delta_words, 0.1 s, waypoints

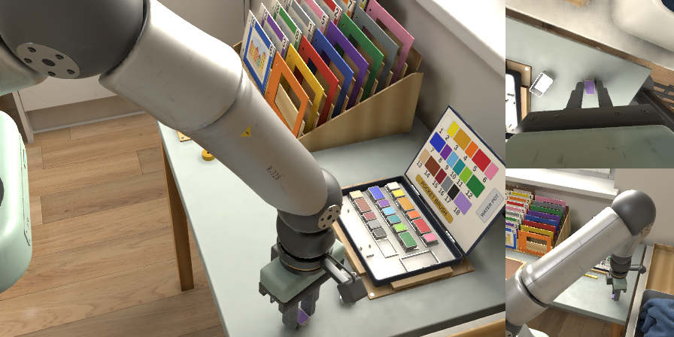R 64 709 484, 0 100 0, -75 0 -66, 25. Base. Camera 726, 0 67 74, 100 0 0

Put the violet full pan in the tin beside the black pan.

R right 0 cw 1 close 9 B500500500
